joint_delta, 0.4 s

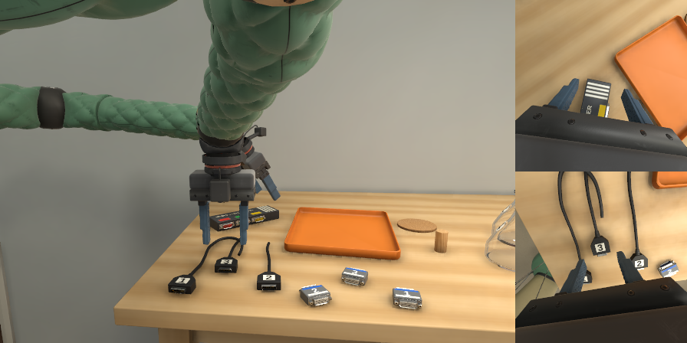R joints 103 31 -111 104 -83 74 16, 752 -53 67, 0 -1 -100, 81 -59 0, 56. L joints 87 36 -93 88 61 -66 58, 987 165 73, 53 -1 -85, -2 -100 0, 78. Torso joints 574. Camera 458 -627 313, 53 83 -19, 84 -54 -1

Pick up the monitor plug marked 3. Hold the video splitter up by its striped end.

R485497495496484486509500 L485499499494488511502500
